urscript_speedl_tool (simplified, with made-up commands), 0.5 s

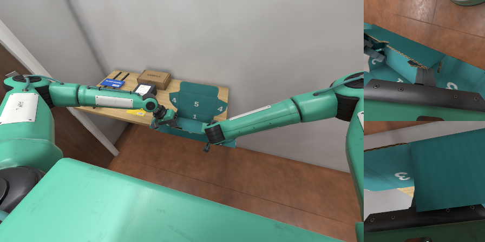R 167 564 412, 17 72 67, -97 0 24, 2. L -28 557 401, 57 82 -9, -79 57 22, 0. Base. Head 15 51. Camera 587, 0 78 63, 100 0 0

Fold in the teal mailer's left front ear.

right: speedl(in_tool([0.000, 0.000, 0.000, 0.00, 0.00, 0.00]), a=5)
right: rq_move(255)
left: speedl(in_tool([0.045, -0.022, 0.015, 0.00, 0.08, -0.03]), a=5)
left: rq_move(255)
set_base([0.000, 0.000, 0.000])
set_head([0.00, 0.00])
